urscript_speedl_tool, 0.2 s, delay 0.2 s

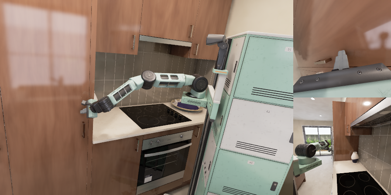R -360 482 1098, -74 49 46, -20 -82 53, 0. Camera 1618, 3 29 96, 99 -12 0

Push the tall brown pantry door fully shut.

speedl(in_tool([-0.032, -0.075, -0.136, 0.56, 0.01, -0.05]), a=5)
rq_move(148)
